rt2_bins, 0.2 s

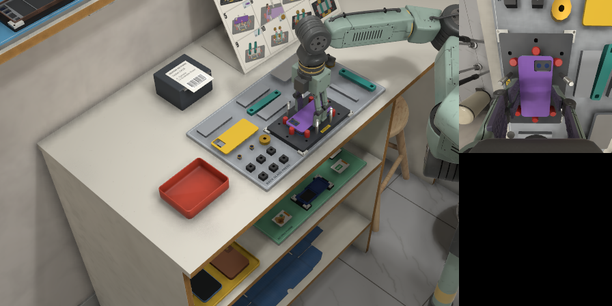R 621 -6 902, 0 -1 -100, 100 -1 0, 57. Base. Camera -127 984 2080, 50 -46 -73, -72 -69 -5

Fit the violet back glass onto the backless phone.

0 128 128 125 128 128 128 140 128 128 128
